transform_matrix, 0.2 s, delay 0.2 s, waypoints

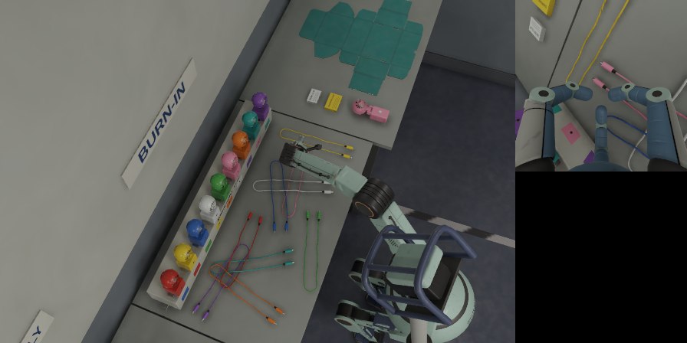R 545 -291 77, 7 -55 -83, -7 83 -56, 25, tips 0 -22 133, 17 10 133, -17 10 133. Base. Camera 211 709 1868, 22 -42 -88, -92 -40 -4
matrix: -0.995 -0.073 0.070 0.545 -0.100 0.828 -0.552 -0.291 -0.017 -0.556 -0.831 0.077; gripper: 0.025; thumb: 0.000 -0.022 0.133; index: 0.017 0.010 0.133; middle: -0.017 0.010 0.133
base: 0.000 0.000 0.000

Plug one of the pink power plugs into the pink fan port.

matrix: -0.992 -0.096 0.084 0.565 -0.127 0.796 -0.591 -0.307 -0.010 -0.597 -0.802 0.043; gripper: 0.018; thumb: 0.000 -0.019 0.132; index: 0.017 0.010 0.132; middle: -0.017 0.010 0.132
base: 0.000 0.000 -0.001
